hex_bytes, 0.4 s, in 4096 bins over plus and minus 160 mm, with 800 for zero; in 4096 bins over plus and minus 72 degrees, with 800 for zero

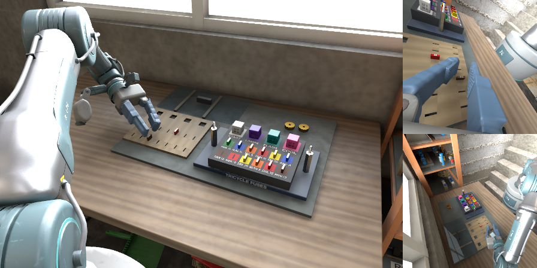R -168 503 695, 56 39 -73, -73 -17 -66, 24. Base. Camera 559, -2 60 80, 100 4 0

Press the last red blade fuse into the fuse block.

86F8137C9800800800BC7800800800
